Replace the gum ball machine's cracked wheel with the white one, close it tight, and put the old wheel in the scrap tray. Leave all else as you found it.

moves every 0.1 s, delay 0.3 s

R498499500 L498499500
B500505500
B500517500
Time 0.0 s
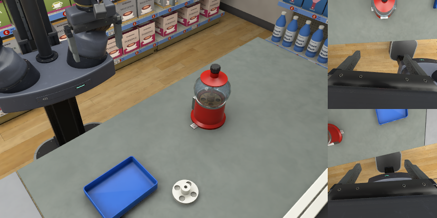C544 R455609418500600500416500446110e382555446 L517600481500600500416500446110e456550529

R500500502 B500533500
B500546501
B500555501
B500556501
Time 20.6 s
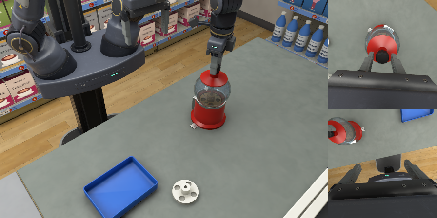C544 R486609438500600500416500446110e413555466 L541643447500600501551500586043e511564516

hold
L499499500
hold
hold
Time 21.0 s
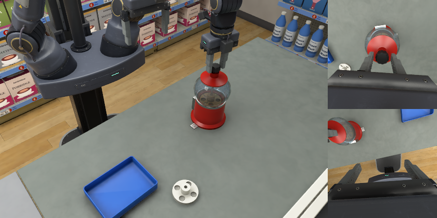C544 R486609438500600500416500446110e413555466 L541643447500600500588500547034e513565518

hold
L499498500500476500500
L499496500500452500500
L499496500500440500500
L499496500500440499500
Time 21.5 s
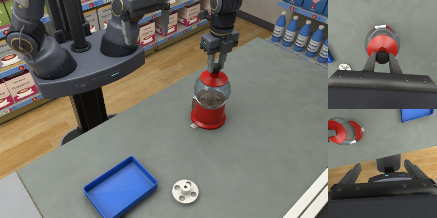C544 R486609438500600500416500446110e413555466 L541643447500600500587500550031e513565517

L499496500500440499500
L499496500500438500500
L499496500500440500500
L499496500500440500500
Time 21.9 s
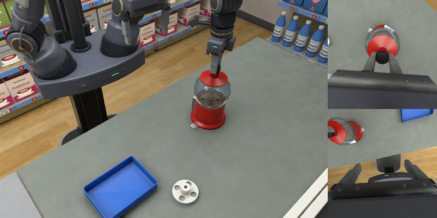C544 R486609438500600500416500446110e413555466 L541643447500600500519500598031e509563516

L499496500500439500500
L499496500500439500500
L499496500500439500500
L499496500500439500500
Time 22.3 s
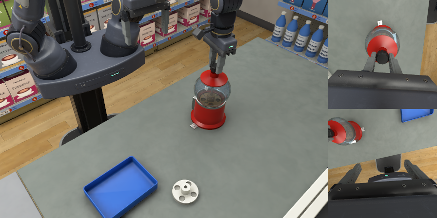C544 R486609438500600500416500446110e413555466 L541643447500600500446500584031e507562514

L499496500500441500500
L499496500500440500500
L499496500500439500500
L499496500500440500500
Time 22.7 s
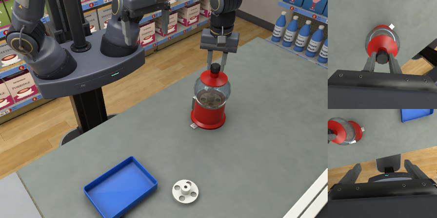C544 R486609438500600500416500446110e413555466 L541643447500600500401500513031e503560512

L499496500500440500500
L499496500500439500500
L499496500500441500500
L499496500500440500500
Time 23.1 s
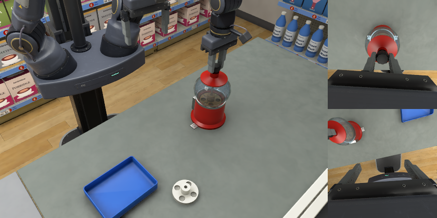C544 R486609438500600500416500446110e413555466 L541643447500600500435500424031e498559508

L499496500500440500500
L499496500500439500500
L499496500500439500500
L499496500500439500500
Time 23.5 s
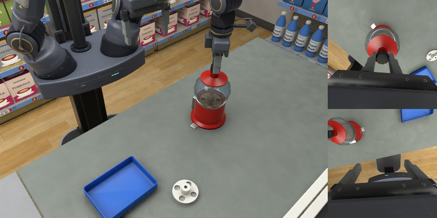C544 R486609438500600500416500446110e413555466 L541643447500600500515500401031e494558505

L499496500500440500500
L499496500500439500500
L499496500500440500500
L499496500500440500500
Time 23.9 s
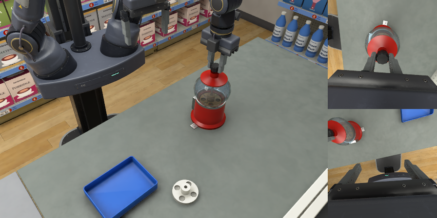C544 R486609438500600500416500446110e413555466 L541643447500600500580500440031e491558502

L499496500500440500500
L499496500500444500500e479506478
L499496500500464499500e482506481
L499496500500487499500e492503491
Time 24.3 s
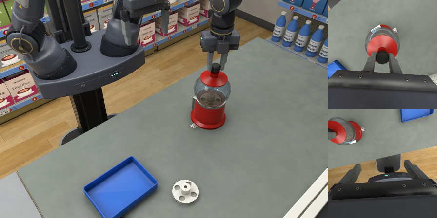C544 R486609438500600500416500446110e413555466 L541643447500600500597500523031e486558497

Le498501498
hold
L499496500500500500512
hold
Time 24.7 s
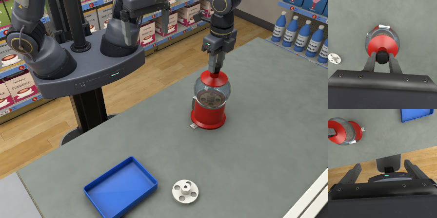C544 R486609438500600500416500446110e413554466 L541643447500600500572500570031e480560490

hold
hold
hold
hold
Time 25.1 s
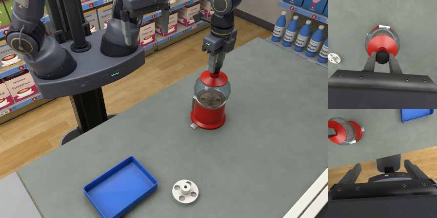C544 R486609438500600500416500446110e413555466 L541643447500600500572500570031e480560490

hold
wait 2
L499499501500524500500
L499499501500549500500
L499499501499560500500
